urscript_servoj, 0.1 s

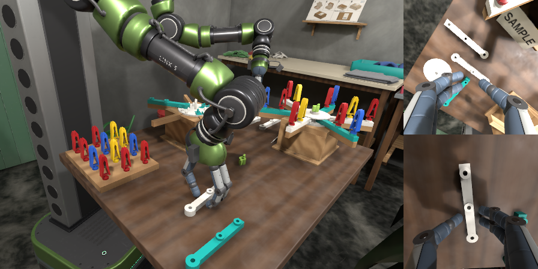R joints -2 40 26 8 -102 12, 589 -188 3, 5 -1 -100, 98 -19 5, 28, tips 0 -23 145, 12 22 147, -12 22 147. L joints 21 14 84 41 -98 91, 541 320 94, 0 0 -100, 29 -96 0, 27, tips 0 23 146, 12 -22 147, -12 -22 147. Torso joints 684. Base. Camera 770 -590 354, -40 82 -42, 89 46 5
servoj([-0.0384, 0.6907, 0.4592, 0.1402, -1.7798, 0.2166]) # right
rq_move(199) # right
set_thumb([0.000, -0.023, 0.145]) # right
set_index([0.012, 0.022, 0.147]) # right
set_middle([-0.012, 0.022, 0.147]) # right
servoj([0.3648, 0.2360, 1.4577, 0.7077, -1.7082, 1.5959]) # left
rq_move(200) # left
set_thumb([0.000, 0.023, 0.146]) # left
set_index([0.012, -0.022, 0.147]) # left
set_middle([-0.012, -0.022, 0.147]) # left
set_torso([0.684])
set_base([0.000, 0.000, 0.0000])

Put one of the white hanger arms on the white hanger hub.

servoj([-0.0394, 0.6777, 0.4854, 0.1413, -1.7933, 0.2196]) # right
rq_move(199) # left
set_base([0.000, 0.000, -0.0001])
